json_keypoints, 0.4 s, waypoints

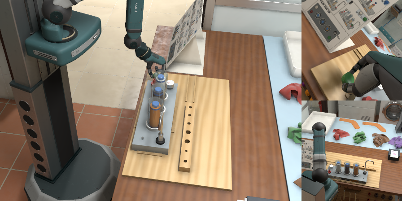R 385 246 53, 0 0 -100, 82 57 0, 14, tips 15 27 124, 15 68 125, 6 44 69. Base. Camera 923 -1009 1096, -31 68 -66, 90 43 3
{"arm": {"points": [385.5, 245.6, 173.0, 371.5, 235.8, 53.0, 399.4, 255.3, 53.0], "thumb": [15.2, 26.8, 124.1], "index": [15.3, 67.8, 125.1], "middle": [6.1, 43.9, 68.7]}, "base": [0.0, 0.0, 0.000]}

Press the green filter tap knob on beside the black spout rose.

{"arm": {"points": [386.1, 244.6, 268.1, 377.6, 238.6, 148.1, 394.2, 250.1, 148.1], "thumb": [16.2, 41.9, 119.9], "index": [17.1, 53.3, 120.6], "middle": [6.1, 44.0, 64.4]}, "base": [-0.1, 0.0, 0.001]}
